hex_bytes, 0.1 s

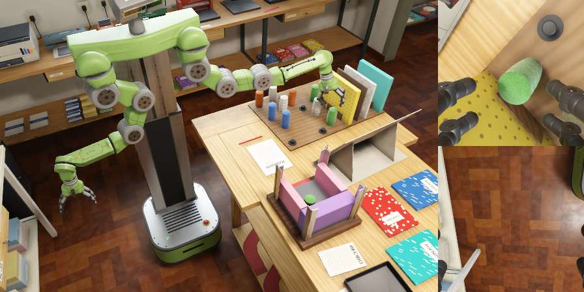R -738 1263 928, -11 99 -8, 91 14 40, 126, tips 18 -74 147, 18 74 147, -18 74 147, -18 -74 147. L 519 1064 1353, 32 94 -13, -88 34 34, 64, tips 19 40 146, 18 -40 146, -18 -40 146, -18 40 146. Base. Camera 2070, -4 70 71, 100 6 0

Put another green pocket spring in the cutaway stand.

8008008008008008000008008008008008008008008008008008008008018048578008008009058007DF8008008228008008228008007DE800800800800
